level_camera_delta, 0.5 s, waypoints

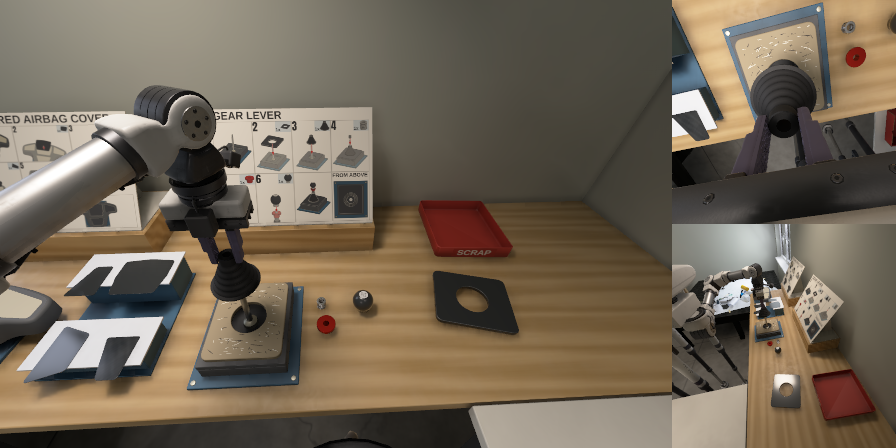R -182 333 325, 1 100 0, 100 -1 5, 29. Base. Camera 576, 0 63 77, 100 0 0

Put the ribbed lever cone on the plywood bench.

R554452553500500500495 B500500500
